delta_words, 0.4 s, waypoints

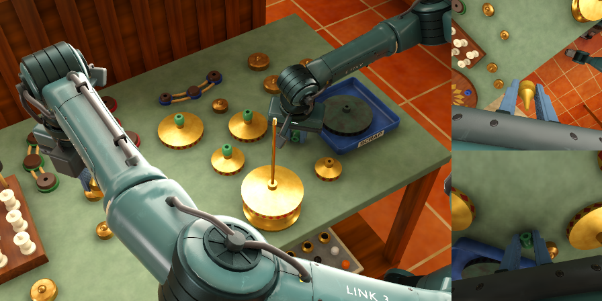R 111 876 765, 6 97 25, -97 -1 25, 21. L -209 596 439, 1 100 0, 92 -1 -39, 27. Base. Camera 891, -4 77 64, 100 5 0

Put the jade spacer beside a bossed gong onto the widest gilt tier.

R up 17 tipaway 0 close 21 L right 0 close 27 B500500500
